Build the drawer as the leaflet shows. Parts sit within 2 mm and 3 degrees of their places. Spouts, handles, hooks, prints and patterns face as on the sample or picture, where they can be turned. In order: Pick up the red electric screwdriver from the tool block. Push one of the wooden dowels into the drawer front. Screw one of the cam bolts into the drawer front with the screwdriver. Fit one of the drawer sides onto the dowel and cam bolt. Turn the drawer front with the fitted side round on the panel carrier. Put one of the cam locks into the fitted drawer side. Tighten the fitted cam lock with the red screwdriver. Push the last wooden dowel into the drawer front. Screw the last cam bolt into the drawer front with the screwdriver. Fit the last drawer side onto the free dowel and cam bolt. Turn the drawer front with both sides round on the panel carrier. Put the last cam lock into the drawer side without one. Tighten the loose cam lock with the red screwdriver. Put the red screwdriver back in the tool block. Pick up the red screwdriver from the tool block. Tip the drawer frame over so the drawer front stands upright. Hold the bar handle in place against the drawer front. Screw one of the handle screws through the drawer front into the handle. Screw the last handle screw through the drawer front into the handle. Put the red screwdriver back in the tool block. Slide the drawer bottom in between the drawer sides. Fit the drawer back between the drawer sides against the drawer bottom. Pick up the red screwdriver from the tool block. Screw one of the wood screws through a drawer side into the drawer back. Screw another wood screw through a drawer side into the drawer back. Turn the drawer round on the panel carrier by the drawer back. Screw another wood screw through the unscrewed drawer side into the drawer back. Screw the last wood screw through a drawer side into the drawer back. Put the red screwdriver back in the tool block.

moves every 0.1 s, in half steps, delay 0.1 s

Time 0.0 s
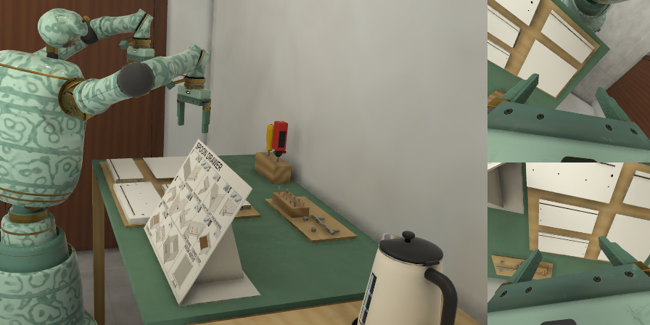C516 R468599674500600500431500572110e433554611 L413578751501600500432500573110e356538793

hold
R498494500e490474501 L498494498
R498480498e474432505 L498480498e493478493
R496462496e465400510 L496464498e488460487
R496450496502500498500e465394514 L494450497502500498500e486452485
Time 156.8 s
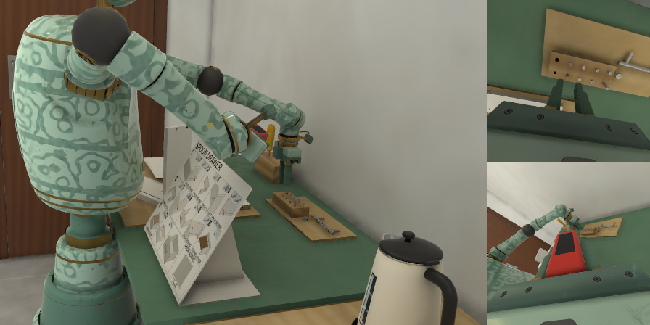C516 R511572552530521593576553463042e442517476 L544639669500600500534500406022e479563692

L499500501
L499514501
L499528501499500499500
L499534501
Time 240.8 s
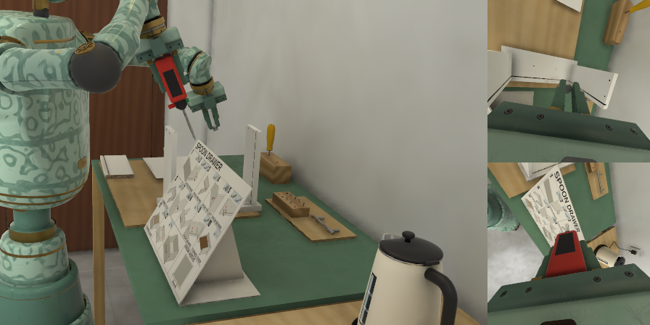C516 R458551577539592508590460515042e426534511 L480593664527590533589463527013e440548715

B460522500
B464520500
B469517500
B474515500
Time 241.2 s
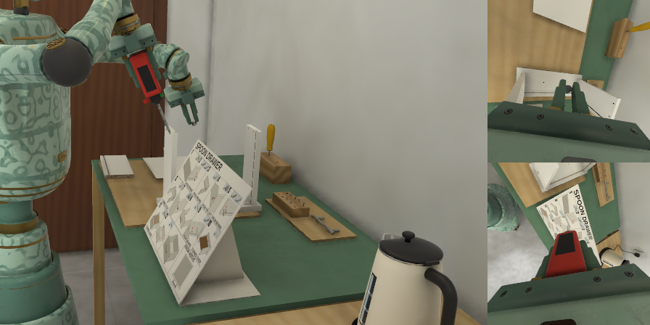C516 R444551587539592508590460515042e415534519 L466593674527590533589463527013e428548723

B481511500
B487508500
B493504500
hold
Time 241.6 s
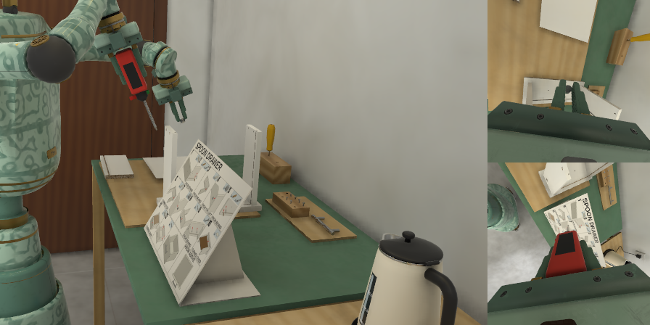C516 R435551594539592508590460515042e406534525 L458593680527590533589463527013e419548730

hold
hold
hold
hold
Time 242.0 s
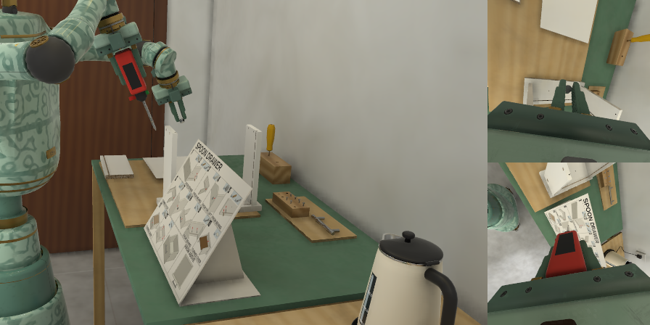C516 R436551593539592508591460515042e406534525 L458593680527590533589463527013e419548729

hold
hold
L488508493496494497500
L475516486492488493500
